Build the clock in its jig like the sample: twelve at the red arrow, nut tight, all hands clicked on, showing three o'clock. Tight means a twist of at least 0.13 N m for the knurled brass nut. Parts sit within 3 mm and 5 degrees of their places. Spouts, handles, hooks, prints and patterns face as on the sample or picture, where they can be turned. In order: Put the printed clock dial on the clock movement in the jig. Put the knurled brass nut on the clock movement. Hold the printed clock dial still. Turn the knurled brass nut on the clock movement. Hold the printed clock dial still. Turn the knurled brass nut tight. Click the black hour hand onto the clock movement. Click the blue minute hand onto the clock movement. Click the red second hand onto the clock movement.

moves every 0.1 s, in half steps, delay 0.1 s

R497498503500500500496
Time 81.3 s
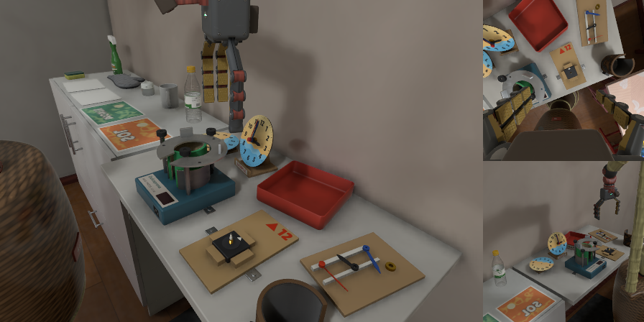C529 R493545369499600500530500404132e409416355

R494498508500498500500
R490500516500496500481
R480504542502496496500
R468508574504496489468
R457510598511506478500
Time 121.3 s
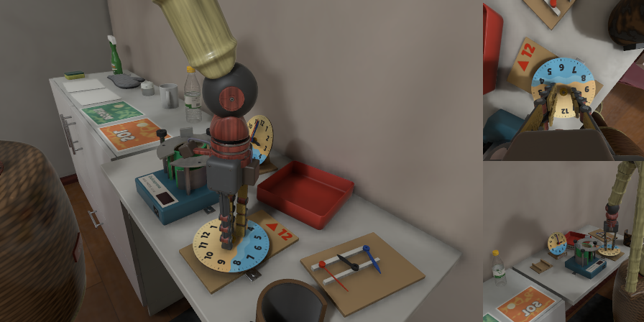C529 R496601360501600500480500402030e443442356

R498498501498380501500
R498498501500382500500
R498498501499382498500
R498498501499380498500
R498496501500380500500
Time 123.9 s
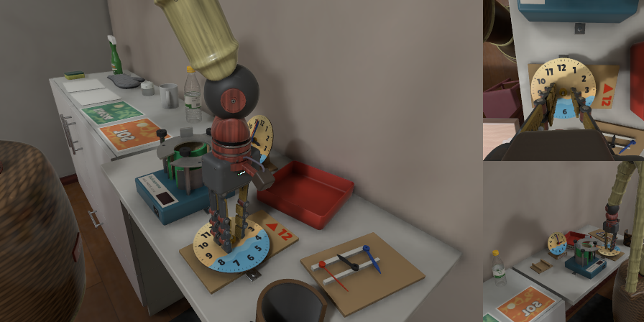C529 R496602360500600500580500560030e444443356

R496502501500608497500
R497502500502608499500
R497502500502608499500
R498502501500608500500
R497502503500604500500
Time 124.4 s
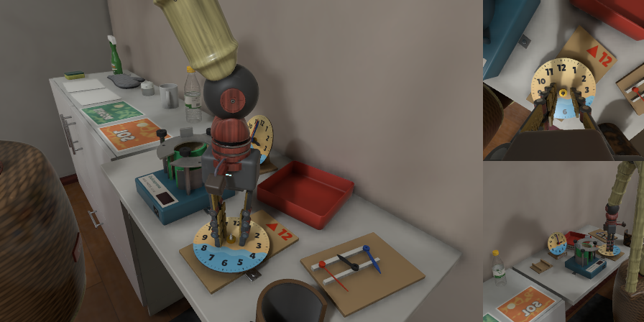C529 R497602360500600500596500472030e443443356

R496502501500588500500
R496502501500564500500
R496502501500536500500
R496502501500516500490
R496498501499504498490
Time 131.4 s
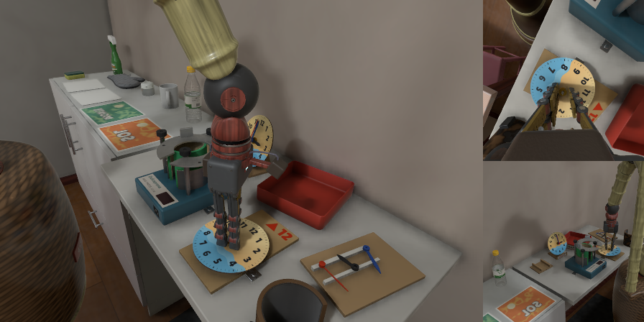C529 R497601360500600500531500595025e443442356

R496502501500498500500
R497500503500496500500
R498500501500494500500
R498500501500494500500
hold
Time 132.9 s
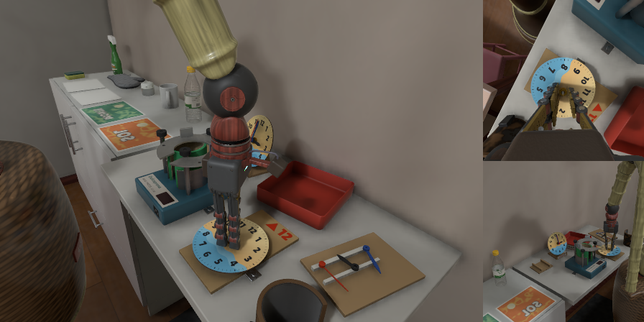C529 R496601360500600499528500596021e443442356

hold
R497498503500500500488
R496498501500506500500
R496498501500542500500
R497498500500582500500
R498498501502606499500
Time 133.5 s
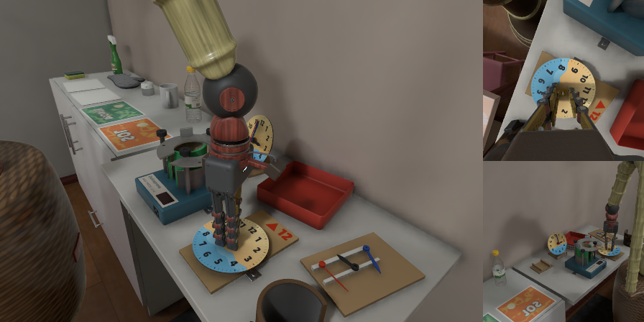C529 R496601360500600499545500589021e443442356

R498498501502610499500
R496498501500612500500
R496498501500612500500
R496498501500610500494
R496498501500610500500
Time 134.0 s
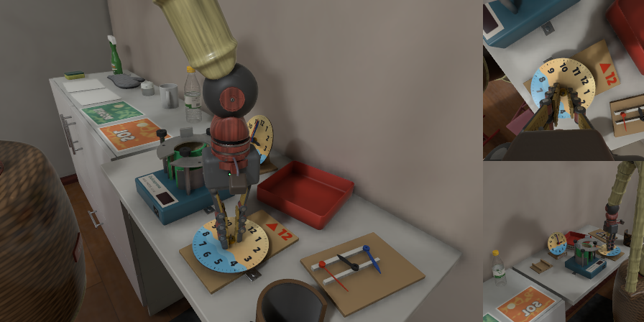C529 R496601360501600499599500513015e443442356

R496498501500612500500
R496498501501612502500
R496498501503610500500
R496498501502610499500
R496498501500612500500
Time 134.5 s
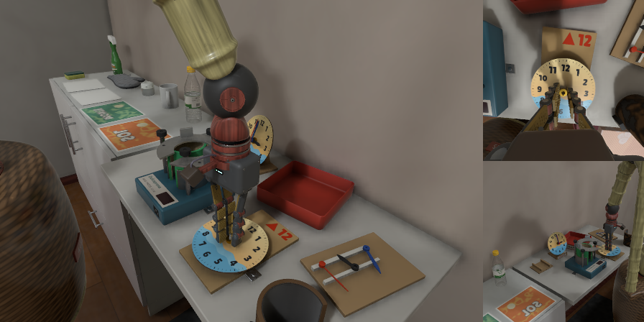C529 R496601360500600500567500426015e443442356

R497498503500612500500
R497500503501610502500
R497498503502610499500
R497498503502612499500
R497498503502612499500
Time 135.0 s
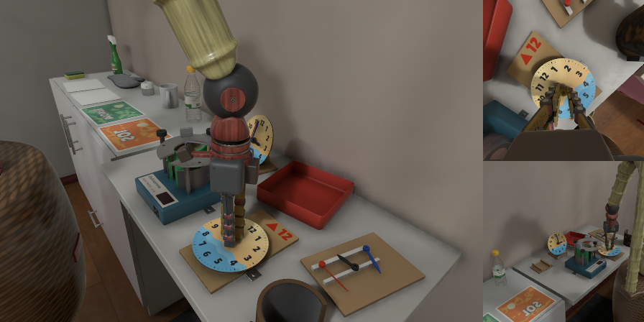C529 R496601360500600499476499403015e443442356

R497498503503610500500
R497498503502610499500
R498498504500612500500
R498498504500612500500
R498498504502610499500
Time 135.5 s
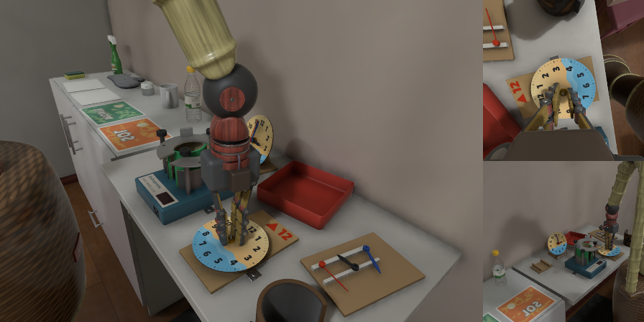C529 R496601360500600499406500466015e442442356

R497498503502610499500
R497498503502612499500
R498498501502612499510
R498498501502610499508
R498498501500596500500
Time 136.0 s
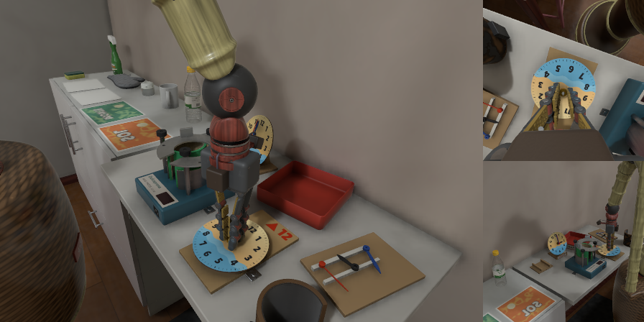C529 R496602360500600500419500559015e442442356

R498496501500522500500
R498496501500438500500
R498496501500390500500
R497496503497382500500
R498496501499380498500
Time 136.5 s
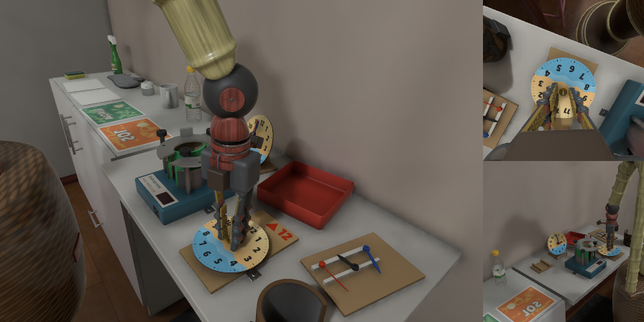C529 R496601360500600500408500540023e442442356

R498498501500380500500
R497498500500380500500
R498498501498382501500
R497498503497382500500
R498498501499380498500
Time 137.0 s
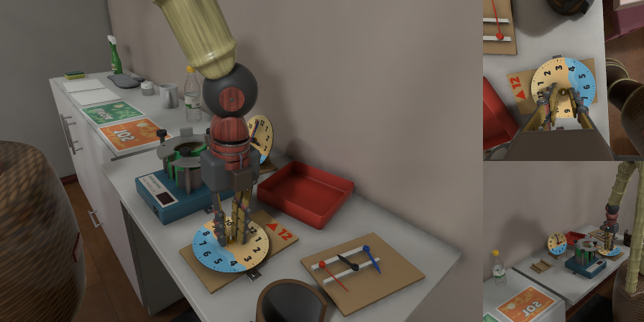C529 R496601360500600500420500441023e442442356

R496498501500380500500
R497498500498382501500
R498498501498382501500
R498498501500380500500
R498498501500380500500
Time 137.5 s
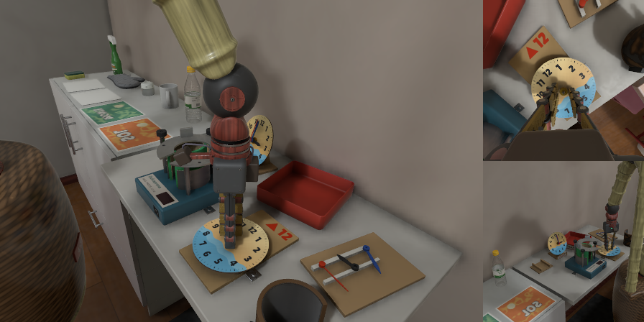C529 R496601360500600500511500401023e442442356

R497498503499380498500
R497498503499382498500
R497498500497382500500
R498498501498382501500
R498498501498380501500
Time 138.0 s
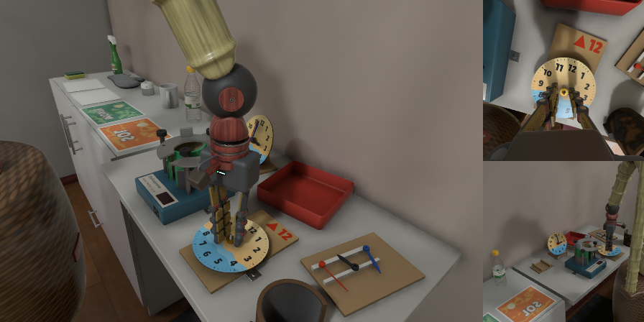C529 R496601360500600499592500460023e442442356

R498498501500380500500
R497498500499380498500
R497498503499382498500
R497498503500382500488
R498498501498380501500
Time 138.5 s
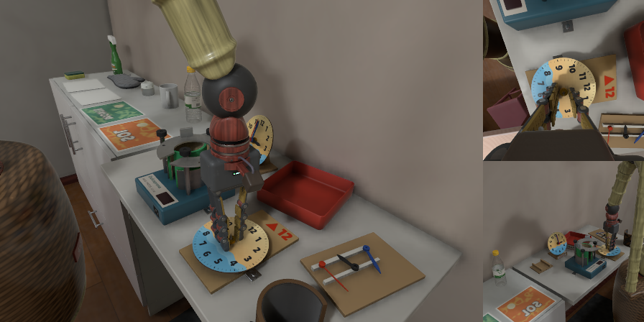C529 R496601360500600500580500559023e442442356

R498498501500396500500
R497498503500474500500
R497498500500560500500
R498498501500608500500
R498498501500618500493
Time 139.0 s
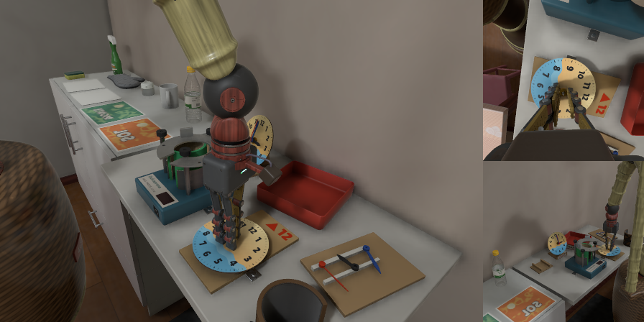C529 R496602360500600500565500576016e443442356

R498498501500620500493
R496498501500620500500
R496498501502620499500
R496498501502618499504
R497498500500618500500
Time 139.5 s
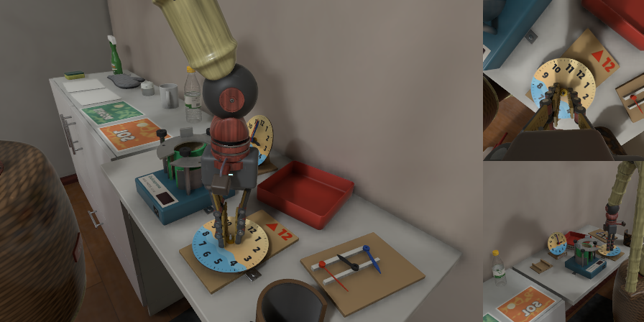C529 R496602360500600500598500482015e443442356

R498498501500620500500
R498498501500620500500
R497498503500620500500
R497498503500620500500
R496498501502618499500
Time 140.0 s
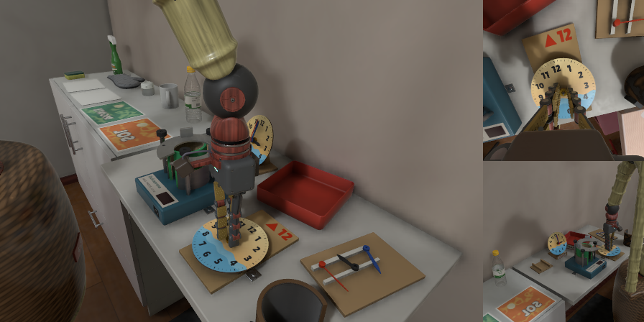C529 R496602360500600499534499406015e443442356

R496498501502618499500
R497498503502620499500
R497498503500620500500
R497498503502620499500
R497498503502618499500
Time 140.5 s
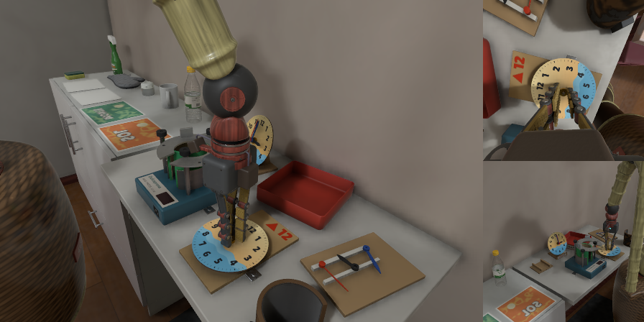C529 R496602360500600499435499424015e442442356

R497498503502618499500
R497498503502620499500
R497498503502620499500
R497498503502620499500
R500498503502612499500
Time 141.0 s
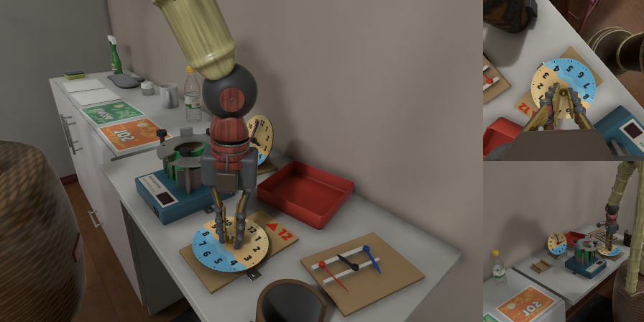C529 R496602360500600499402500517015e442443356

R500498503502572499500
R498498501500530500500
hold
hold
R497498503500502500510
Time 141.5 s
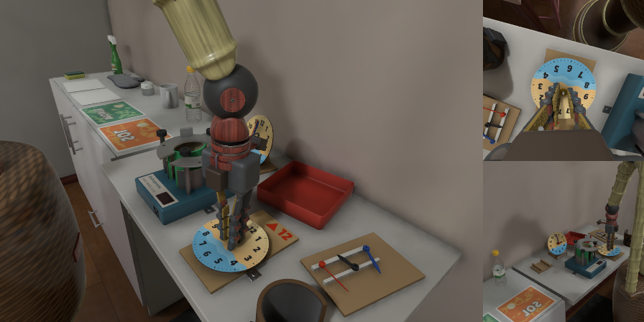C529 R496602360500600499418500557015e442443356

R497498503500496500507
R498496501500456500500
R498496501500410500500
R498494501500386500500
R497496503499382498500
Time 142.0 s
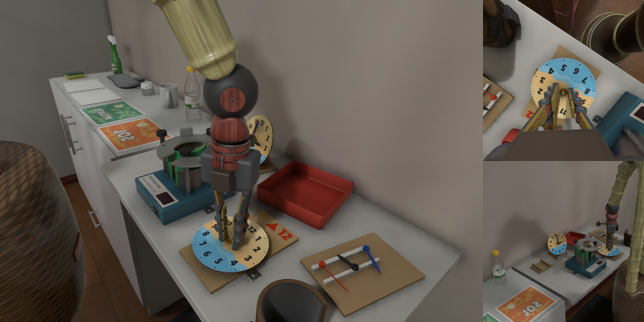C529 R496601360500600500402500521021e442443356

R498498501499382498500
R497498503498380501500
R498498501498380501500
R498498501500380500500
R497498500500382500500
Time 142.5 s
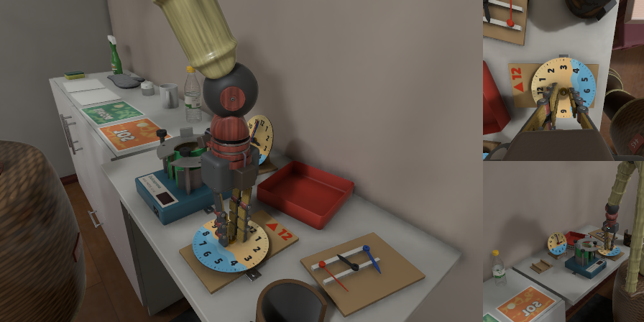C529 R496601360500600499433500426022e442442356

R497496500500382500500
R498498501497380500500
R498498501497380500500
R497498503498380501500
R497498503500382500500
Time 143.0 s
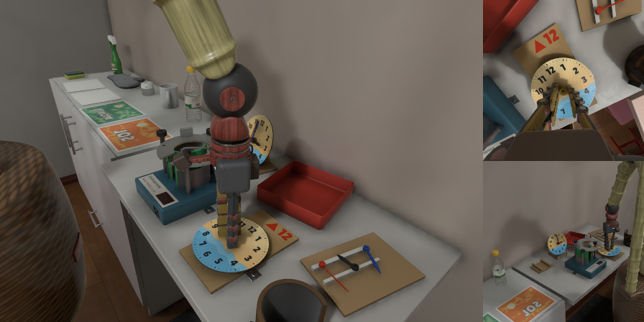C529 R496601360500600499530499405022e442442356

R498498501500382500500
R497498500500382500500
R497498500499380498500
R496500501499380498500
R497498503497380500500
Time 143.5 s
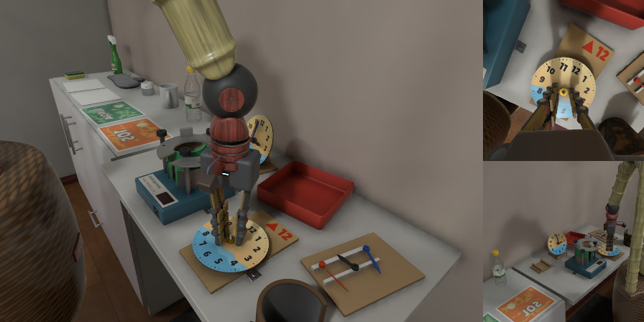C529 R496601360500600500598500479022e442442356

R500498503498382501500
R500498503498382501500
R497498500500380500488
R497498500500380500500
R497498500500396500500
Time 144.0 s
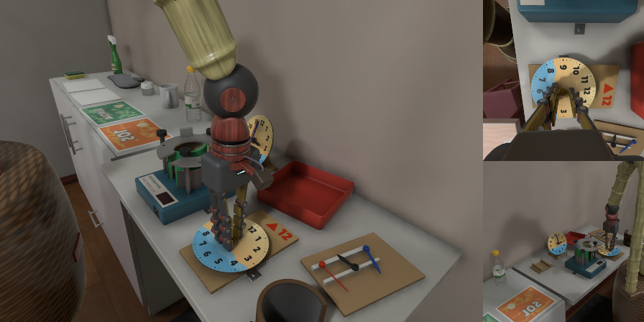C529 R496601360500600500567500574022e443442356

R497498503499474498500
R497498503499560498500
R497498503500608500500
R498498501502618499500
R498498501502620499494
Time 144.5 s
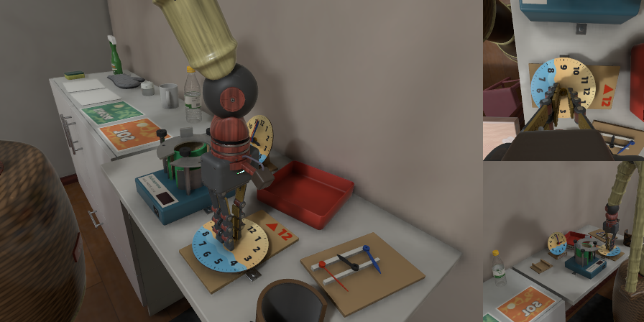C529 R496602360500600499580500560015e443442356

R496498501502620499500
R497498503500618500500
R497498503501618502500
R497498503503618500500
R497498503502620499500
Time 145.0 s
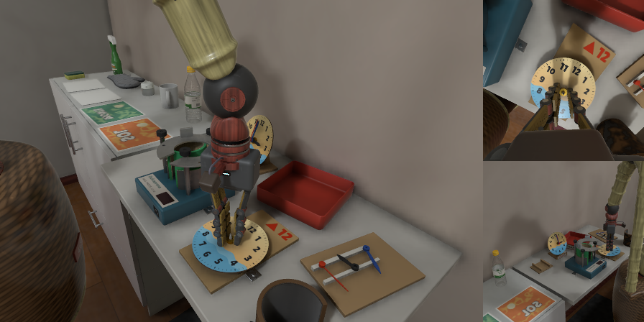C529 R496602360500600499592500461015e443443356

R497498503502620499500
R497498503502618499500
R497498503503618500500
R497498503503618500500
R497498503502620499500
